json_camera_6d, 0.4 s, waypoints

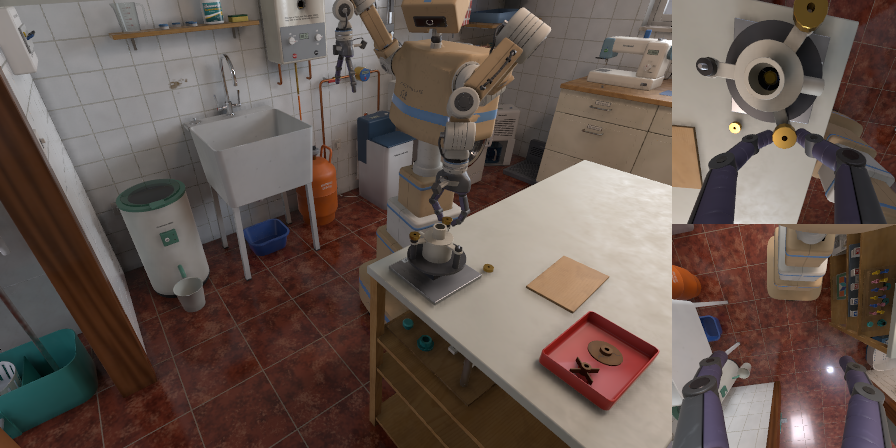R 34 -508 1349, 5 83 55, 39 49 -78, 126, tips 0 -74 146, 0 74 147. L 305 -13 1011, 5 84 55, -72 -35 60, 21, tips 0 20 145, 0 -18 146. Base. Camera 702, -5 -84 -55
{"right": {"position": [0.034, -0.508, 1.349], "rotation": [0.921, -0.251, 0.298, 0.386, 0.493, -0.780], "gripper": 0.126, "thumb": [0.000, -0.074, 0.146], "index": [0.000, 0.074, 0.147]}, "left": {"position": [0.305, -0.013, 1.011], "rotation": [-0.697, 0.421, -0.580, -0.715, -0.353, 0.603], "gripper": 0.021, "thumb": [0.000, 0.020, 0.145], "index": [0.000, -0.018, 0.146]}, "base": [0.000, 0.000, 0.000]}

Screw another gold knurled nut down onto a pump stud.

{"right": {"position": [0.034, -0.509, 1.349], "rotation": [0.921, -0.250, 0.298, 0.386, 0.493, -0.780], "gripper": 0.126, "thumb": [0.000, -0.074, 0.146], "index": [0.000, 0.074, 0.147]}, "left": {"position": [0.304, -0.013, 1.010], "rotation": [-0.912, 0.259, -0.317, -0.407, -0.482, 0.776], "gripper": 0.006, "thumb": [0.000, 0.008, 0.141], "index": [0.000, -0.001, 0.139]}, "base": [0.000, 0.000, 0.000]}
